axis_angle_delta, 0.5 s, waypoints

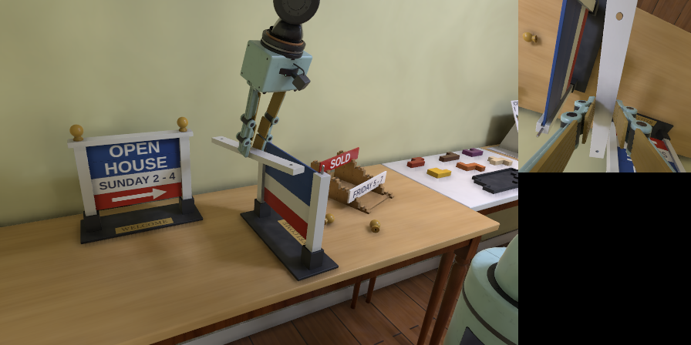R 471 -484 296, 10 -31 -95, 97 24 2, 33. Base. Camera 809 239 566, -41 -82 -40, -90 43 4

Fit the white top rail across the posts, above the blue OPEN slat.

position: -10.0 1.3 4.6; rotation: -0.26 0.06 -0.96 12.6; gripper: 0.0
base: 0.0 0.0 0.0
